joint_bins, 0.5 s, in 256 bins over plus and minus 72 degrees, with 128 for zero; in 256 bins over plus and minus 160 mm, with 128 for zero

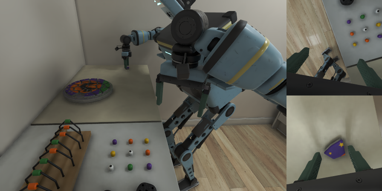R joints 117 117 -90 122 90 -85 36, 257 -567 31, -1 1 -100, -52 -85 0, 61. L joints 122 73 -59 121 -73 116 -90, 392 363 201, 0 0 -100, 61 -79 0, 110. Torso joints 324. Base. Camera 636 670 439, -35 -81 -48, -92 39 1

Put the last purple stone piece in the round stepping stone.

129 128 124 128 126 130 128 142 128 128 128 128 128 128 128 255 128 128 128 128
